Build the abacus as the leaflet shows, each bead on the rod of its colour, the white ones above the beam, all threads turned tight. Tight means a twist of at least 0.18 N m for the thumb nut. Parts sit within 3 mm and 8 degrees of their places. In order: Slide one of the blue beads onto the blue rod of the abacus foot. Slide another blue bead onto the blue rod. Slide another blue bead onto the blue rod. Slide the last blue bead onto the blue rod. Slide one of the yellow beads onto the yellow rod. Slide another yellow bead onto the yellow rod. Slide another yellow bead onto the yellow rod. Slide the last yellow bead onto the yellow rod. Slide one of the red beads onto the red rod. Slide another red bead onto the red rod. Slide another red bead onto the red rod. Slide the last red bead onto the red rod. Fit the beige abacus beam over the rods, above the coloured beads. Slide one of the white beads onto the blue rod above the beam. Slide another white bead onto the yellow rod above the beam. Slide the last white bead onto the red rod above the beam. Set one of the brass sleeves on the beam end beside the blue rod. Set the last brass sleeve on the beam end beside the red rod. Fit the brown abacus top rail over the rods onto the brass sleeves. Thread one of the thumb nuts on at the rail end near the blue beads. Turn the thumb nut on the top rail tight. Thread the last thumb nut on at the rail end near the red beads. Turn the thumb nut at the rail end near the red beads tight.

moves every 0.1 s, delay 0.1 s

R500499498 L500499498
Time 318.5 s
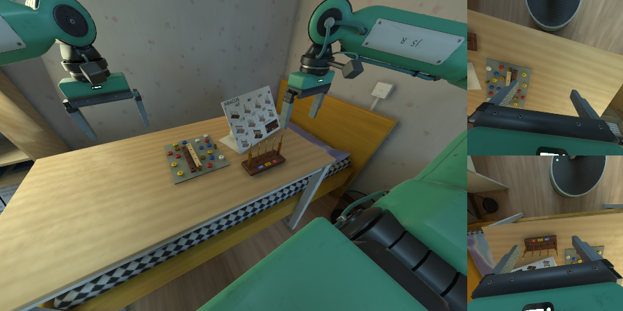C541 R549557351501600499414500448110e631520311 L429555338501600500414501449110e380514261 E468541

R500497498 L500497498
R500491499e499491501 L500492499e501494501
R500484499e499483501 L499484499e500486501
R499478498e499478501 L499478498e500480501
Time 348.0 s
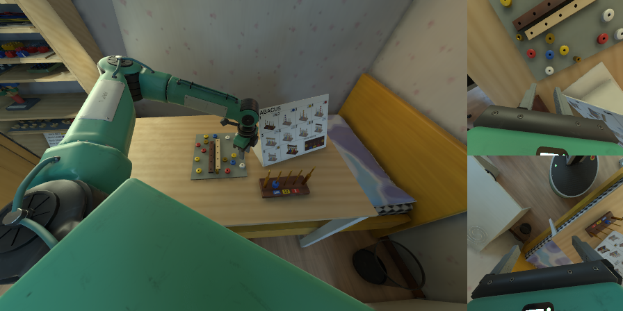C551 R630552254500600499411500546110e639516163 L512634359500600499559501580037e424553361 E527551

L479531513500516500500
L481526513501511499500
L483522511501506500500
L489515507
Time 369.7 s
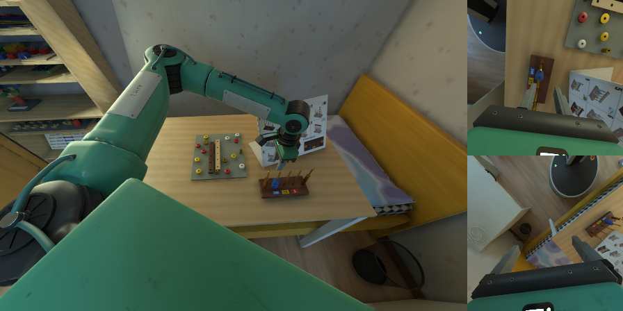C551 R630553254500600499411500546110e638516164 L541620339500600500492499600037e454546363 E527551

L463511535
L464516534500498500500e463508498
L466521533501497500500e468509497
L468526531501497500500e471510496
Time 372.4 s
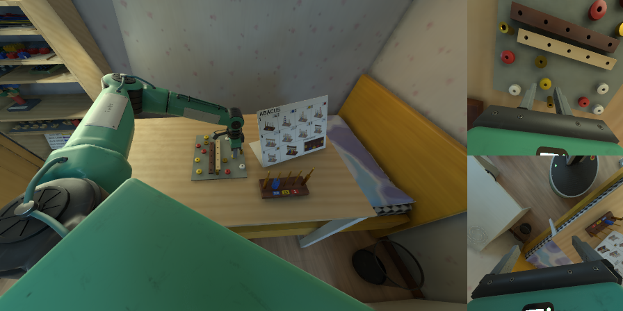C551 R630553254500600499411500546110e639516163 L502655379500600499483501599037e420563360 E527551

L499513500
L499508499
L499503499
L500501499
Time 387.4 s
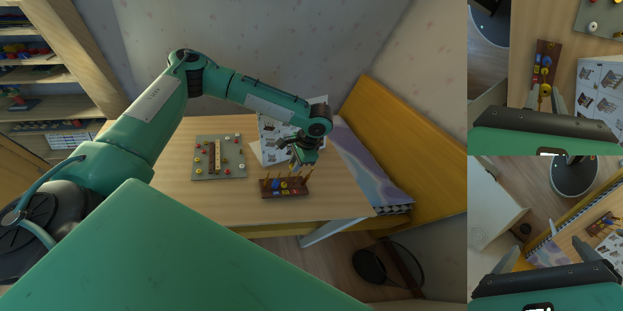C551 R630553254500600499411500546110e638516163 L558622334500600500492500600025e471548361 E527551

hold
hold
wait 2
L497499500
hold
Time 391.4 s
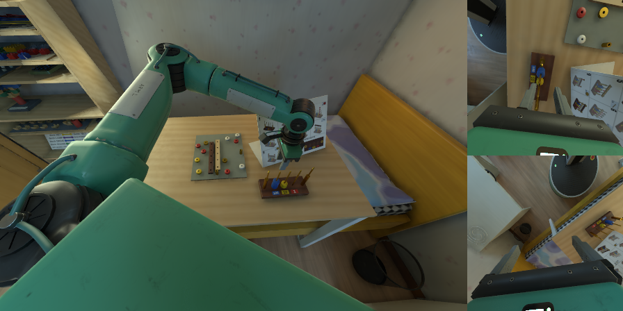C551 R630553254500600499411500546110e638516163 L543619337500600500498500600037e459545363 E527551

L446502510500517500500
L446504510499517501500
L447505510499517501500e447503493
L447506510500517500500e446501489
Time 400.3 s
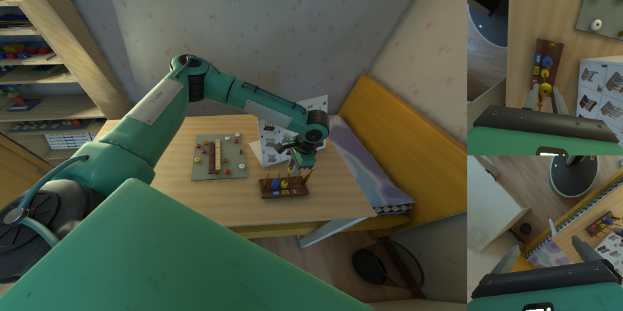C551 R630553254500600499411500546110e639516163 L558627334500600500492500600026e471552361 E527551

L499521500
L499529499e506515498
L498532499e507516498
L498530500e506517498
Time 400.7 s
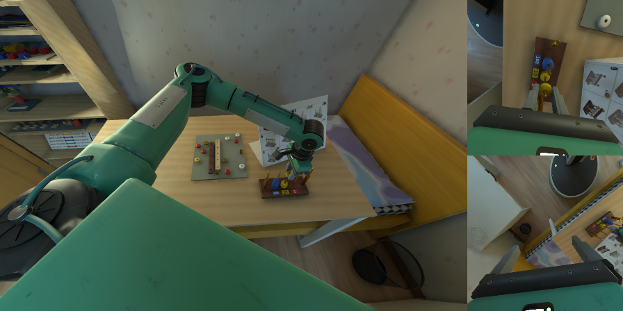C551 R630553254500600499411500546110e639516163 L558637334500600500492500600026e472557360 E527551

L499524500
L499515499
L498507499
hold
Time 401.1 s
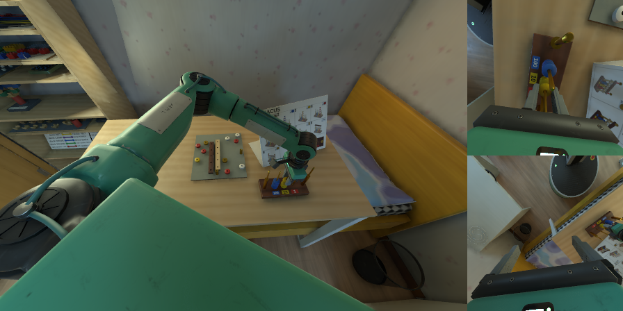C551 R630553254500600499411500546110e638516163 L558647334500600500492500600026e474562360 E527551

hold
L499499499500500500511
hold
hold
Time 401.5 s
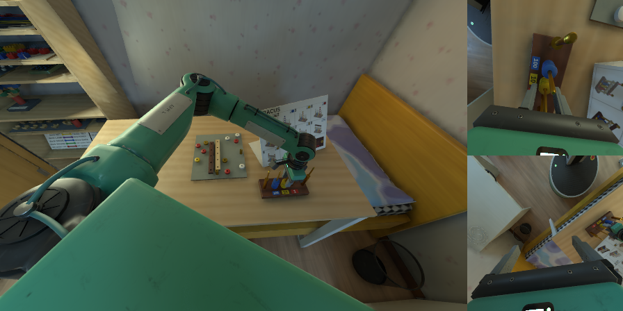C551 R630553254500600499411500546110e638516163 L558648334500600500492500600037e474563360 E527551

hold
L499498500
L499491500
L499480500
L499465500
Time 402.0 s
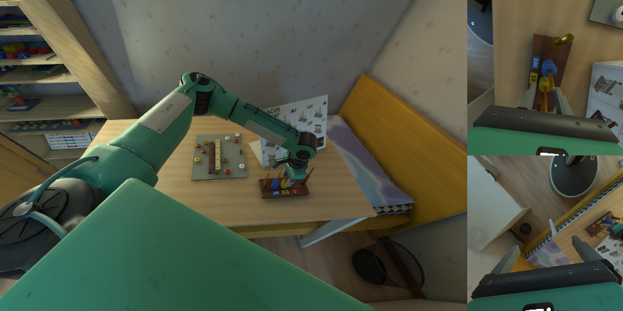C551 R630553254500600499411500546110e638516163 L558645334500600500492500600037e473562360 E527551

L498453500e496473501
L493447501e490469502
L486449504e484471502
L471466510500503501500
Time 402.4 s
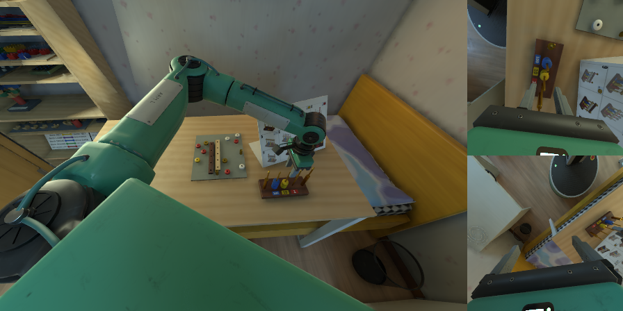C551 R630553254500600499411500546110e638516163 L556626334500600500492500600037e470552361 E527551

L456484516500507500500
L448496519500512500500
L446501520500516500500
L447504519500518501500e447502499
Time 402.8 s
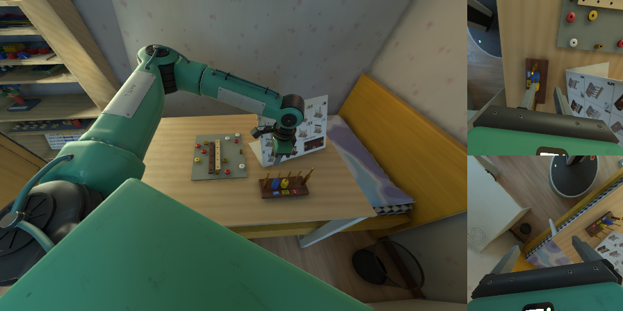C551 R630553254500600499411500546110e639516163 L538619342500600500506500600037e452546363 E527551

L448506518499518501500e447503496
L449508518500518500500e449503492
L448510519500518500500
L447511519500518501500
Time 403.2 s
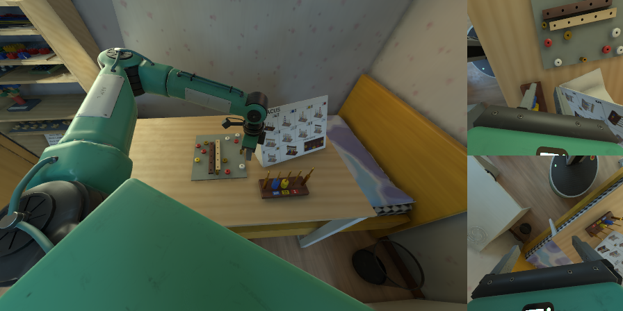C551 R630553254500600499411500546110e639516163 L515622350500600500533500594037e428547362 E527551

L448512518500518501500
L449515518500518500500e455506482
L450515518500518500500
L450517517500518500500
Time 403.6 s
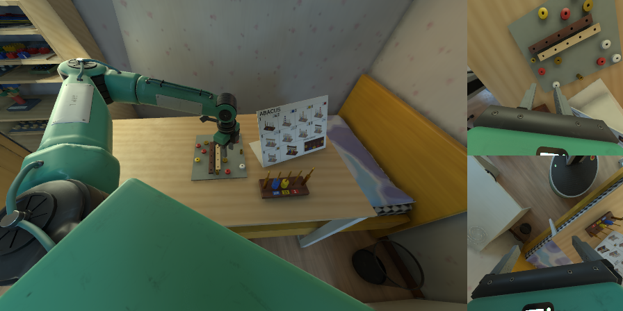C551 R630553254500600499411500546110e639517163 L493629359500600500557500582037e405552354 E527551

L451518517500518500500
L451519518500518500500
L452521518500518501500
L457524515500516501500
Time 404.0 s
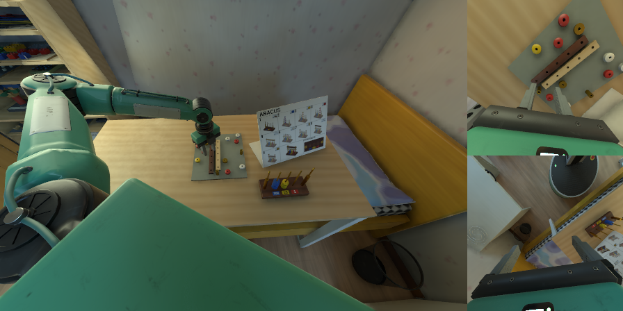C551 R630553254500600499411500546110e639517163 L471637367500600499577500563037e388555344 E527551

L463527513501512500500
L472527509501507500500
L481524506500503500500
L489517504e500500501
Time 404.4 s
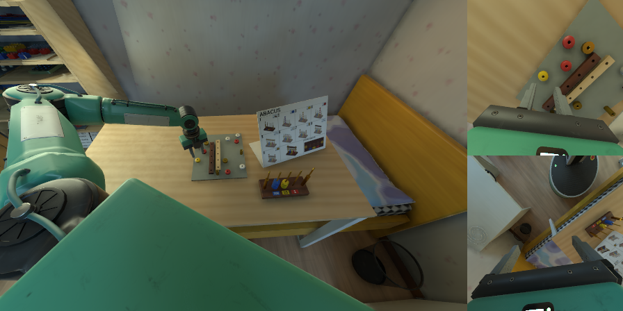C551 R630553254500600499411500546110e640516163 L457649373500600500586500550037e379559337 E527551

L494510502
L498503500
hold
hold
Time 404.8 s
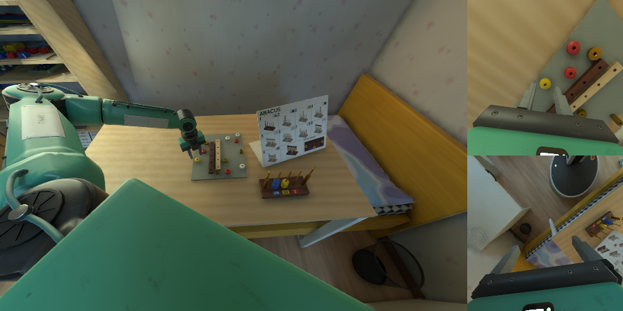C551 R630552254500600499411500546110e639516163 L455652374500600500586500550037e379558337 E527551

hold
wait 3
L501499499
hold
hold
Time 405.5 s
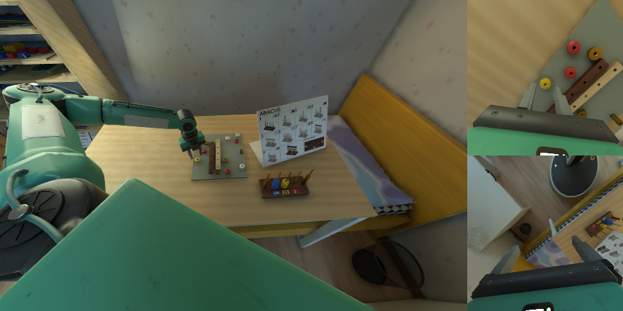C551 R630553254500600499411500546110e639516163 L455652374500600500586500550037e379558337 E527551

hold
L500505499
L500511498
L501515498
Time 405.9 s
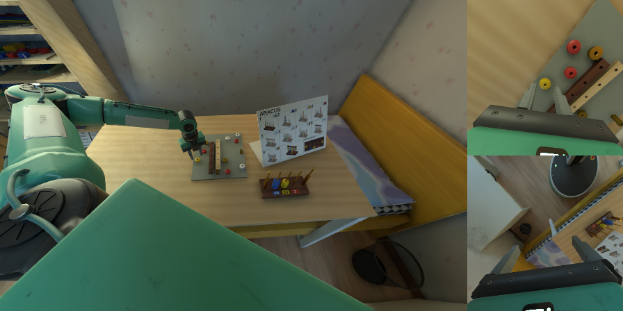C551 R630553254500600499411500546110e639516163 L455654374500600500586500550037e380559338 E527551

L501516499
L500513499
L500508499
L499504499
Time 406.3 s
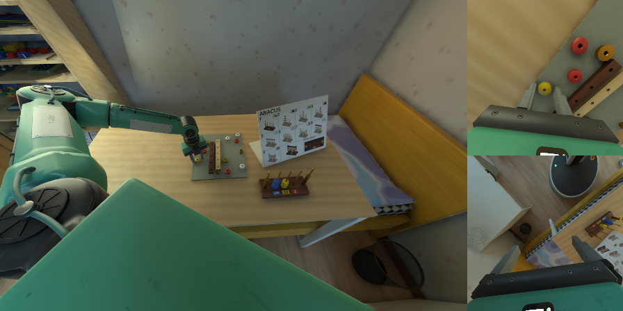C551 R630553254500600499411500546110e639516163 L456660373500600500586500550037e382561339 E527551

L499502499
hold
hold
L500499500500501500463
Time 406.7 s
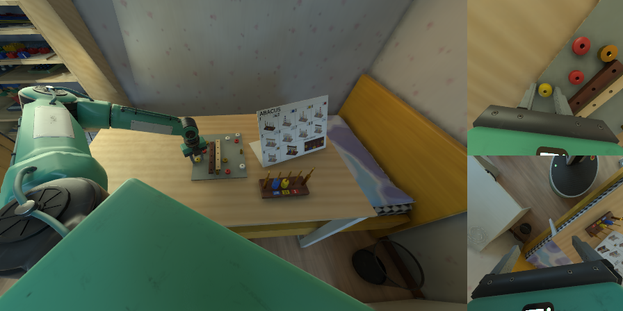C551 R630553254500600499411500546110e639516163 L455662373500600500586500550037e382561339 E527551

hold
L500499499
hold
hold
hold
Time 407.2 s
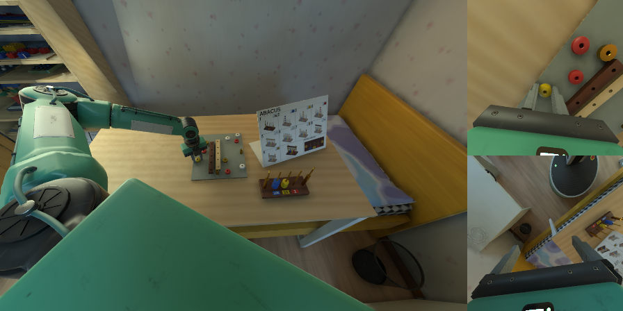C551 R630553254500600499411500546110e639516163 L455662373500600500587500550027e382561340 E527551

L500491499
L501481499
L505468497500499500500
L512458495500497500500
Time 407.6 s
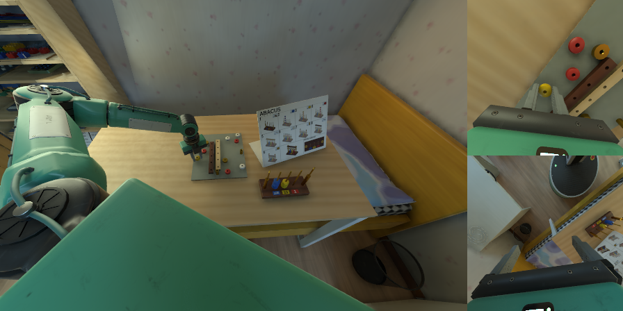C551 R630553254500600499411500546110e639516163 L456656373500600500587500550027e381560339 E527551

L525460490500493500500
L537468486500489500500e519491517
L544474483500486500500e528490522
L546477482500483500500e532491524
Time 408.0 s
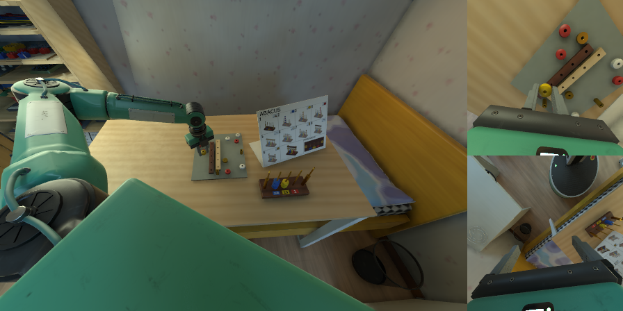C551 R630553254500600499411500546110e639516163 L469641369500600500580500560027e383557341 E527551

L546479482500483500500
L546479481500483500500
L546480481500483500500
L547481482500483500500e544491522
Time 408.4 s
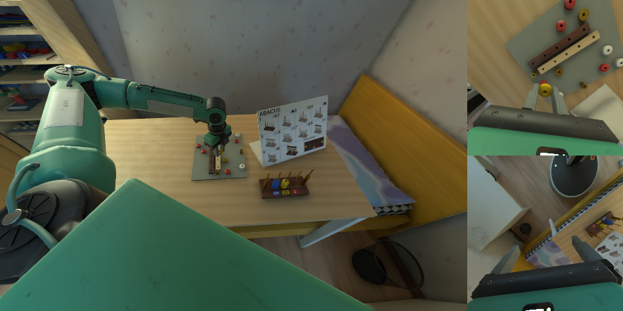C551 R630553254500600499411500546110e639516163 L489631360499600500561500579027e398554351 E527551

L547482482500483499500e545490519
L547483481500482499500e547491516
L547485481500482500500
L548485482500483500500
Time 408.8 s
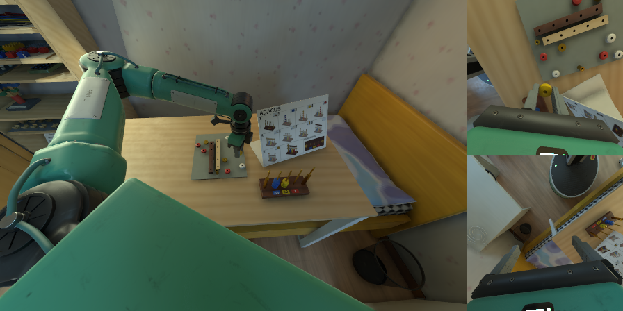C551 R630551254500600499411500546110e639515163 L510622352500600500538500592027e417548359 E527551

L548489481500483499500
L549491480500483499500
L549493480500483499500e554495504
L548495481501483499500e553496501
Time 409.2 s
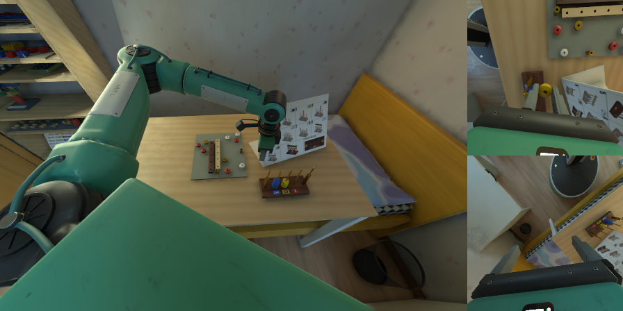C551 R630552254500600499411500546110e638515163 L532618344500600500513501599027e440546363 E527551

L546497482501486500500e551499498
L542500483500489500500e548501495
L534503487500493499500
L525507490
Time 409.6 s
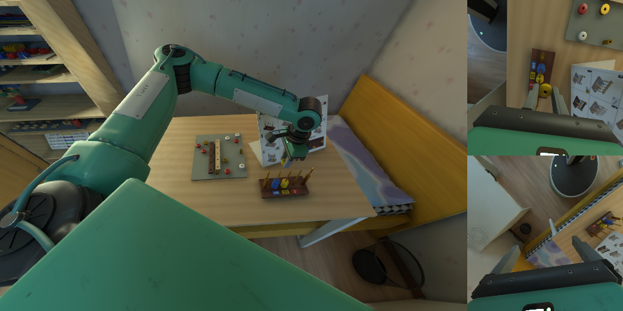C551 R630553254500600499411500546110e638516163 L551618336499600500494500600027e462546362 E527551

L514508493
L506506496
L501503499
hold
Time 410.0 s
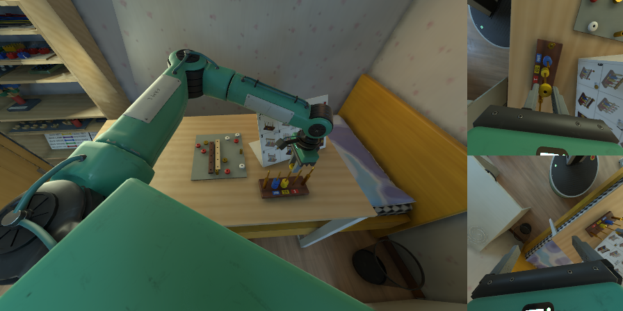C551 R630552254500600499411500546110e638516163 L558622334500600500492500600027e471548361 E527551

L499500500
hold
L499499499
hold
L498498499
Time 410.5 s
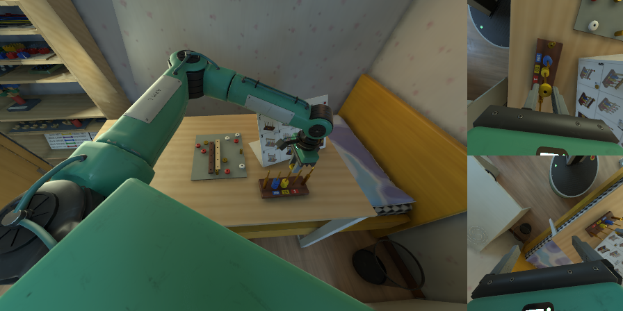C551 R630552254500600499411500546110e638516163 L558622334500600500493500600027e471549360 E527551

L497498500
hold
hold
hold
L499504499
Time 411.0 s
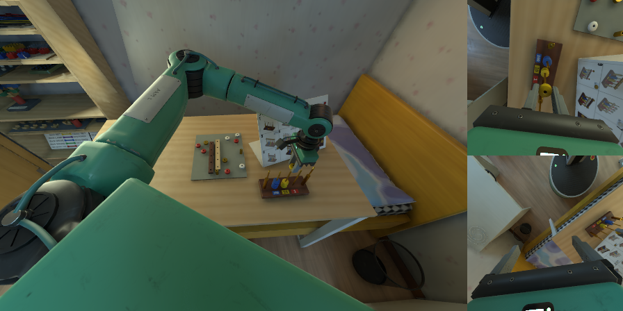C551 R630552254500600499411500546110e638516163 L557622334500600500493500600027e471548361 E527551

L498509499
L498511500
L498510500
L499508499
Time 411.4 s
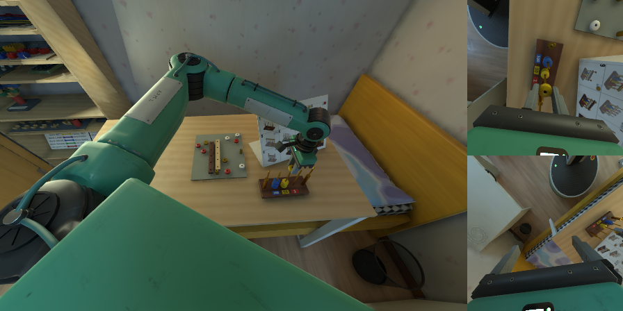C551 R630552254500600499411500546110e638516163 L557625334500600500493500600027e471550361 E527551

L499507499
L499512500
L498519499
L498524499e506512499
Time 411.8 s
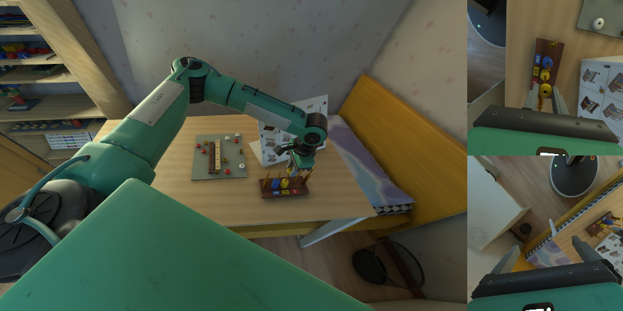C551 R630552254500600499411500546110e638516163 L557630334500600500493500600027e471553361 E527551

L498528499e504512499
L498527499
L498525499
L498517499
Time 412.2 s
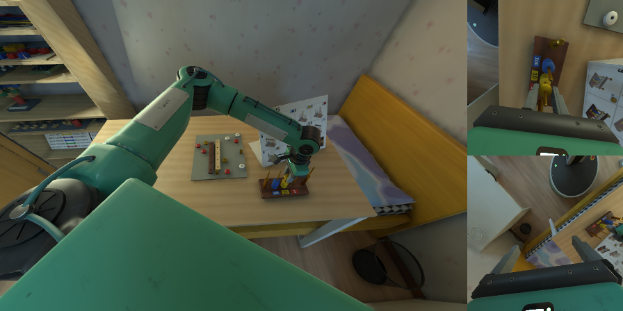C551 R630553254500600499411500546110e638516163 L557641334500600500493500600027e473559360 E527551

L498510499
hold
hold
hold
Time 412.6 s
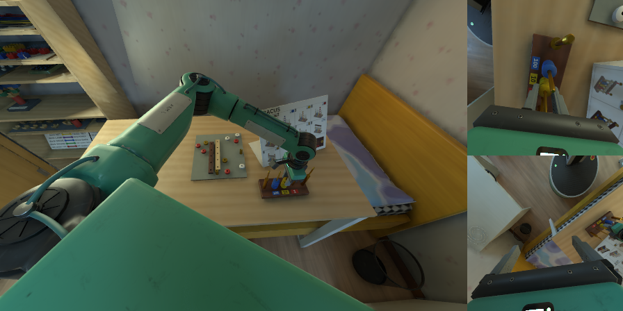C551 R630553254500600499411500546110e638516163 L557647334500600500492500600027e473563360 E527551

L499499499500500500510
hold
hold
hold
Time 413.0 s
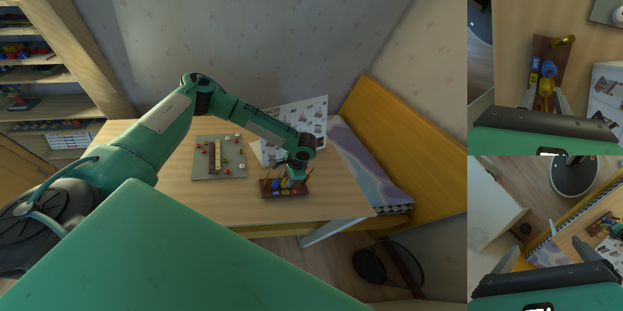C551 R630553254500600499411500546110e638516163 L557647334500600500492500600037e474563360 E527551

L499495500
L498487500
L498474500
L499460500e496478502
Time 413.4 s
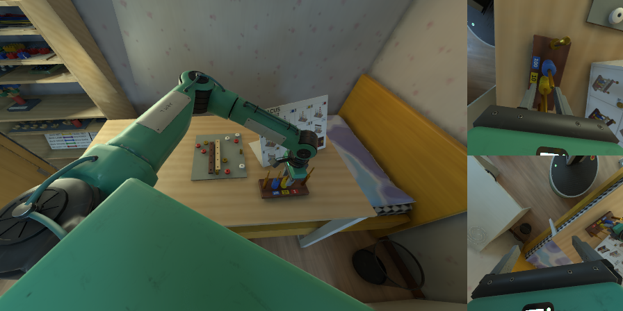C551 R630553254500600499411500546110e638516163 L557643334500600500493500600037e473561360 E527551

L497452501e495471501
L493449502
L481458505
L464473511500502500500
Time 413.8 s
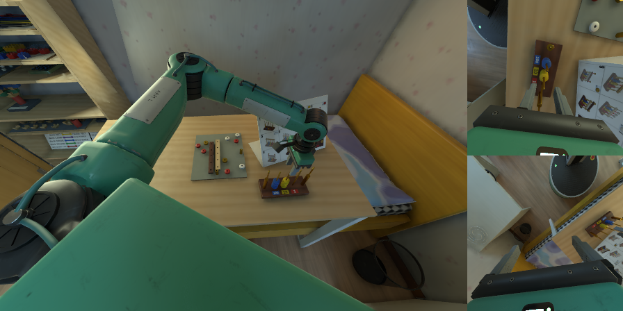C551 R630553254500600499411500546110e638516163 L555623335500600500493500600037e469550361 E527551

L452488515500504500500
L448497516499506500500e450497503
L448501516499507501500
L449503516500507501500
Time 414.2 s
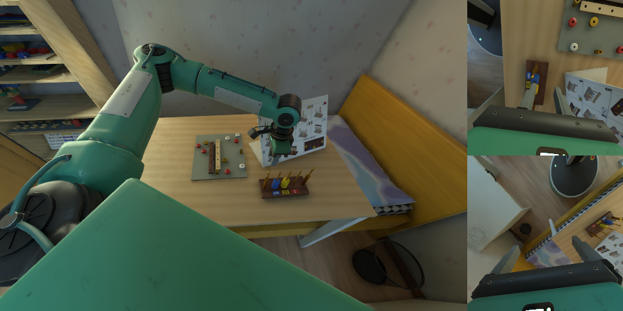C551 R630552254500600499411500546110e639516163 L535618341500600500500500600037e450546363 E527551

L449505516500507500500
L448507515500508500500e447504492
L448510515500508500500e449503488
L450513515500507501500
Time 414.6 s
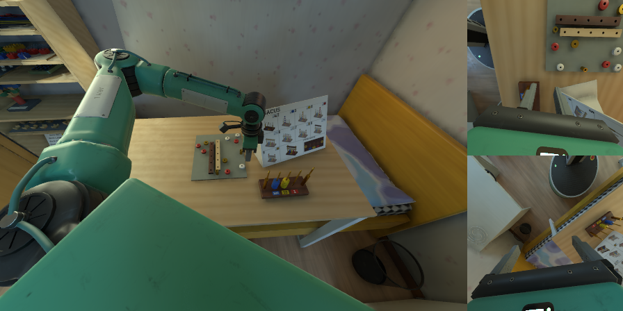C551 R630553254500600499411500546110e639517163 L513622349500600500511500599037e426548361 E527551

L456520514500507501500
L465531512500507500500
L475542507500507500500
L485544503500506500500e496516499
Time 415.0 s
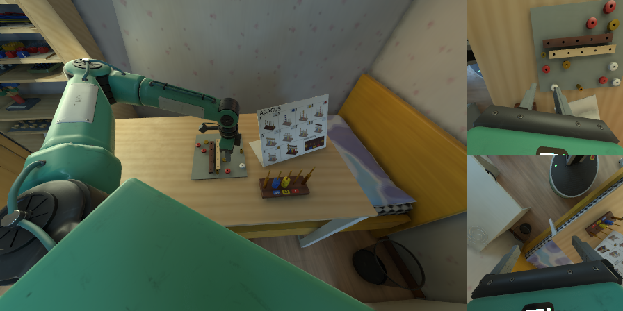C551 R630551254500600499411500546110e639515163 L496632355500600500522500598037e408551356 E527551

L493540501500504500500
L497533500501502500500
L498524499
L499515500
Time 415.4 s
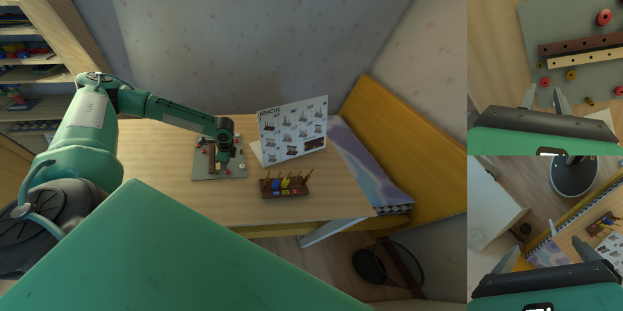C551 R630553254500600499411500546110e639516163 L493649355500600500527500596037e407559355 E527551

L499508499500500500500
hold
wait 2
L499499500
L499500500
